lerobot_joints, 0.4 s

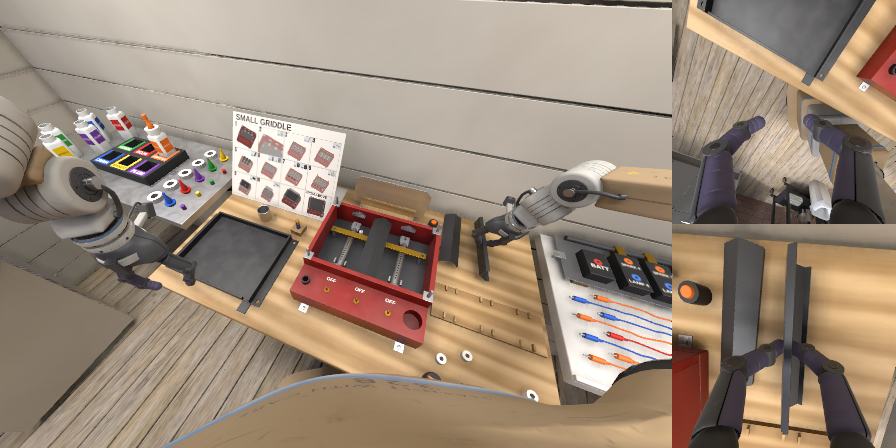R joints 88 67 -117 87 -47 -8 -133, 413 -513 893, 26 -5 -96, -45 -89 -8, 0, tips 0 -5 145, 0 6 145. L joints 126 38 -125 125 -64 15 -97, 326 270 1054, 0 0 -100, 0 -100 0, 44, tips 0 31 146, 0 -30 147. Torso joints 593. Base. Camera 93 -13 1457, 63 -10 -77, -15 -99 0
{"right_j1.pos": 87.7, "right_j2.pos": 66.7, "right_j3.pos": -116.7, "right_j4.pos": 86.6, "right_j5.pos": -47.3, "right_j6.pos": -7.6, "right_j7.pos": -133.4, "right_grip.pos": 0, "right_thumb_x.pos": 0.0, "right_thumb_y.pos": -5.4, "right_thumb_z.pos": 144.6, "right_index_x.pos": 0.0, "right_index_y.pos": 6.4, "right_index_z.pos": 145.2, "left_j1.pos": 125.6, "left_j2.pos": 37.5, "left_j3.pos": -125.5, "left_j4.pos": 125.4, "left_j5.pos": -64.3, "left_j6.pos": 15.2, "left_j7.pos": -97.3, "left_grip.pos": 35, "left_thumb_x.pos": 0.0, "left_thumb_y.pos": 31.0, "left_thumb_z.pos": 145.9, "left_index_x.pos": 0.0, "left_index_y.pos": -29.9, "left_index_z.pos": 146.6, "t1.pos": 592.6, "forward.pos": 0.0, "left.pos": 0.0, "turn_left.pos": 0.0}

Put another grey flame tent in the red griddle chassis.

{"right_j1.pos": 81.7, "right_j2.pos": 78.8, "right_j3.pos": -114.8, "right_j4.pos": 86.3, "right_j5.pos": -30.8, "right_j6.pos": 8.6, "right_j7.pos": -138.8, "right_grip.pos": 0, "right_thumb_x.pos": 0.0, "right_thumb_y.pos": 26.9, "right_thumb_z.pos": 121.4, "right_index_x.pos": 0.0, "right_index_y.pos": -37.4, "right_index_z.pos": 107.7, "left_j1.pos": 125.5, "left_j2.pos": 37.5, "left_j3.pos": -125.5, "left_j4.pos": 125.3, "left_j5.pos": -64.3, "left_j6.pos": 15.2, "left_j7.pos": -97.4, "left_grip.pos": 35, "left_thumb_x.pos": 0.0, "left_thumb_y.pos": 30.7, "left_thumb_z.pos": 146.0, "left_index_x.pos": 0.0, "left_index_y.pos": -30.9, "left_index_z.pos": 146.3, "t1.pos": 592.6, "forward.pos": 0.0, "left.pos": 0.0, "turn_left.pos": 0.0}
